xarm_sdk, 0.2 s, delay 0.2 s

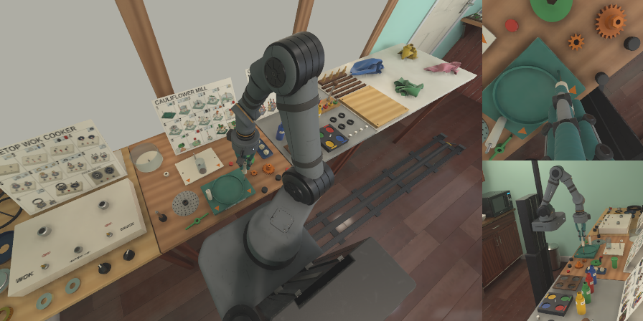R 373 -111 156, 0 0 -100, 0 -100 0, 18. Base. Head -31 55. Camera 1 132 837, 49 -29 -82, -52 -86 0
arm.set_servo_cartesian([373.2, -111.4, 156.5, 179.9, 0.3, 0.1])
arm.set_gripper_position(117)
base.move(0.0, 0.0, 0.0)
head.move(-31.1, 55.3)

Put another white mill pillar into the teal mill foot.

arm.set_servo_cartesian([373.5, -111.8, 94.5, 180.0, 0.2, 0.1])
arm.set_gripper_position(52)
base.move(0.0, -0.1, 0.0)
head.move(-31.1, 55.4)
